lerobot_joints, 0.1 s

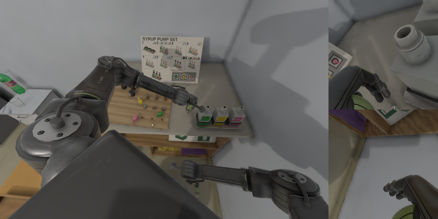R joints 57 2 -125 93 -135 95 -82, 241 -76 686, -36 -56 -75, 91 -4 -40, 96, tips 15 -12 123, 21 106 124, 4 106 125, -13 107 122, -28 104 102. L joints 73 46 -104 103 29 -54 82, 521 188 837, 4 -2 -100, -100 3 -4, 27, tips 15 -26 124, 24 -68 125, 7 -68 125, -9 -40 66, -21 -39 59. Torso joints 458. Base. Head 37 53. Camera 82 47 1418, 47 36 -80, 61 -79 0
{"right_j1.pos": 56.6, "right_j2.pos": 2.3, "right_j3.pos": -125.3, "right_j4.pos": 93.4, "right_j5.pos": -134.8, "right_j6.pos": 94.6, "right_j7.pos": -82.4, "right_grip.pos": 100, "right_thumb_x.pos": 14.9, "right_thumb_y.pos": -12.1, "right_thumb_z.pos": 123.0, "right_index_x.pos": 21.1, "right_index_y.pos": 105.7, "right_index_z.pos": 124.2, "right_middle_x.pos": 4.0, "right_middle_y.pos": 106.4, "right_middle_z.pos": 125.3, "right_ring_x.pos": -12.5, "right_ring_y.pos": 106.7, "right_ring_z.pos": 121.6, "right_little_x.pos": -28.2, "right_little_y.pos": 104.4, "right_little_z.pos": 102.2, "left_j1.pos": 73.2, "left_j2.pos": 46.3, "left_j3.pos": -103.7, "left_j4.pos": 102.7, "left_j5.pos": 29.5, "left_j6.pos": -53.7, "left_j7.pos": 81.8, "left_grip.pos": 28, "left_thumb_x.pos": 15.1, "left_thumb_y.pos": -25.7, "left_thumb_z.pos": 124.3, "left_index_x.pos": 23.6, "left_index_y.pos": -67.7, "left_index_z.pos": 125.4, "left_middle_x.pos": 6.6, "left_middle_y.pos": -67.9, "left_middle_z.pos": 125.0, "left_ring_x.pos": -9.5, "left_ring_y.pos": -40.3, "left_ring_z.pos": 65.5, "left_little_x.pos": -21.3, "left_little_y.pos": -39.2, "left_little_z.pos": 59.4, "t1.pos": 458.2, "forward.pos": 0.0, "left.pos": 0.0, "turn_left.pos": 0.0, "pan.pos": 37.4, "tilt.pos": 53.2}

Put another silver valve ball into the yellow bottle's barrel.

{"right_j1.pos": 56.6, "right_j2.pos": 2.3, "right_j3.pos": -125.3, "right_j4.pos": 93.4, "right_j5.pos": -134.8, "right_j6.pos": 94.6, "right_j7.pos": -82.4, "right_grip.pos": 100, "right_thumb_x.pos": 14.9, "right_thumb_y.pos": -12.0, "right_thumb_z.pos": 123.1, "right_index_x.pos": 21.1, "right_index_y.pos": 105.6, "right_index_z.pos": 124.3, "right_middle_x.pos": 3.9, "right_middle_y.pos": 106.3, "right_middle_z.pos": 125.3, "right_ring_x.pos": -12.6, "right_ring_y.pos": 106.7, "right_ring_z.pos": 121.6, "right_little_x.pos": -28.2, "right_little_y.pos": 104.3, "right_little_z.pos": 102.2, "left_j1.pos": 72.8, "left_j2.pos": 45.9, "left_j3.pos": -103.7, "left_j4.pos": 102.2, "left_j5.pos": 29.1, "left_j6.pos": -53.5, "left_j7.pos": 82.0, "left_grip.pos": 23, "left_thumb_x.pos": 15.0, "left_thumb_y.pos": -29.5, "left_thumb_z.pos": 124.3, "left_index_x.pos": 23.6, "left_index_y.pos": -65.7, "left_index_z.pos": 125.4, "left_middle_x.pos": 6.6, "left_middle_y.pos": -64.9, "left_middle_z.pos": 125.0, "left_ring_x.pos": -9.5, "left_ring_y.pos": -40.3, "left_ring_z.pos": 66.5, "left_little_x.pos": -21.3, "left_little_y.pos": -39.2, "left_little_z.pos": 60.4, "t1.pos": 458.2, "forward.pos": -0.1, "left.pos": 0.1, "turn_left.pos": 0.0, "pan.pos": 37.4, "tilt.pos": 53.2}
